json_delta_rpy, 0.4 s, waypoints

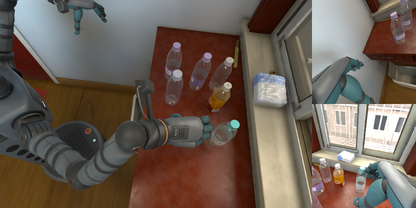R 471 -499 1107, 52 23 -82, 65 -74 20, 64, tips 15 7 125, 21 86 126, 4 86 125, -12 87 122, -28 88 109. L 440 29 1072, 0 0 -100, -100 0 0, 96, tips 15 12 123, 21 -106 124, 4 -106 125, -13 -107 122, -28 -104 102. Camera 258 -583 1609, 29 32 -90, 79 -62 3

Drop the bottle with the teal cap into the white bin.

{"right": {"position": {"x": 44.7, "y": -54.1, "z": -20.4}, "rotation": {"roll": 13.2, "pitch": -8.2, "yaw": -20.8}, "grip": 0.66, "thumb": {"thumb_x": 0.1, "thumb_y": -0.2, "thumb_z": 0.0}, "index": {"index_x": 0.0, "index_y": 0.6, "index_z": 0.1}, "middle": {"middle_x": 0.1, "middle_y": -0.4, "middle_z": 0.1}, "ring": {"ring_x": -0.1, "ring_y": 0.5, "ring_z": 0.0}}, "left": {"position": {"x": 0.1, "y": 0.0, "z": -0.1}, "rotation": {"roll": -0.1, "pitch": 0.0, "yaw": 0.0}}}
